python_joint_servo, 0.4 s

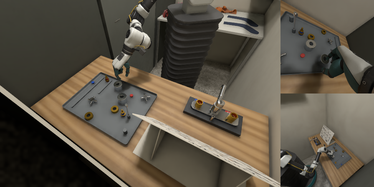R joints -4 45 102 10 -82 71, 394 -531 93, 0 0 -100, 48 -88 0, 18, tips 15 24 124, 15 70 125, 7 43 74, -10 40 66, -22 39 60. Torso joints 448. Base. Camera 958 -465 589, -65 3 -76, 10 99 -4
arm.servo_j([-0.068, 0.781, 1.773, 0.175, -1.424, 1.238])
arm.gripper.move(0.018)
arm.move_thumb(0.015, 0.024, 0.124)
arm.move_index(0.015, 0.070, 0.125)
arm.move_middle(0.007, 0.043, 0.074)
arm.move_ring(-0.010, 0.040, 0.066)
arm.move_little(-0.022, 0.039, 0.060)
torso.move(0.448)
base.move(0.000, 0.000, 0.000)

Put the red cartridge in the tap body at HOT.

arm.servo_j([-0.158, 0.968, 1.680, 0.306, -1.442, 1.551])
arm.move_thumb(0.015, 0.023, 0.124)
arm.move_index(0.015, 0.071, 0.125)
arm.move_little(-0.021, 0.039, 0.060)
base.move(0.000, 0.000, 0.001)
